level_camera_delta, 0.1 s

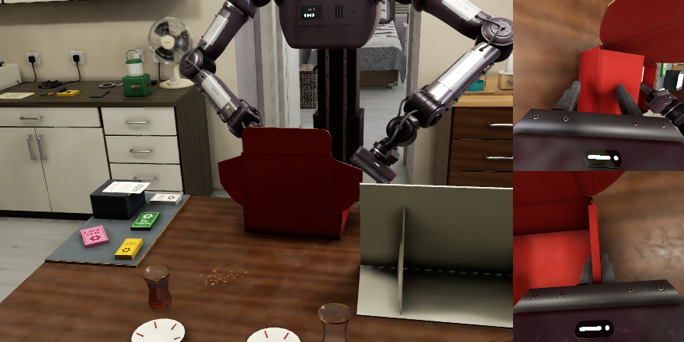R -41 632 1344, -14 86 -49, -96 0 28, 9. L 206 565 1277, -65 75 -15, -76 -61 22, 60. Base. Camera 658, -2 35 93, 100 5 0

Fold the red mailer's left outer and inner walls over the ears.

R499505500497499501496 L486500501488495489500 B500500500
